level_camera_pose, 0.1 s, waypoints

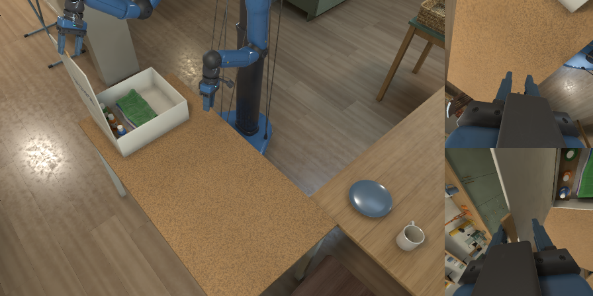R -615 864 1117, -31 85 -43, 66 52 54, 54. L -86 1136 1068, -11 97 -24, 42 26 87, 30. Base. Camera 1408, -2 81 59, 100 2 0
R346716529469585457566552554054 L478784517489597476542526587030 B500500500

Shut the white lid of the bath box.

R347716530469584457566552554051 B500501500
